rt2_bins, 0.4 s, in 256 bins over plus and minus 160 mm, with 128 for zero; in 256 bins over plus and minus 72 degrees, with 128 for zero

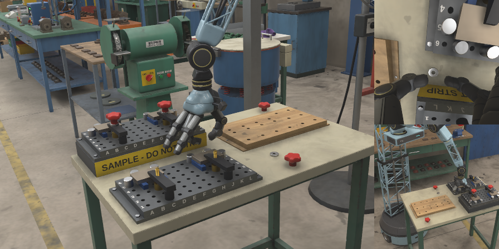R 737 178 41, 0 0 -100, 27 96 0, 32, tips 0 -29 158, 30 125 157, 0 26 160, -30 124 157. Camera -29 1169 570, 60 -72 -35, -78 -63 -6

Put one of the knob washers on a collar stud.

0 129 121 120 128 128 129 201 128 128 128 128 128 128 128 128 128 128 128 128
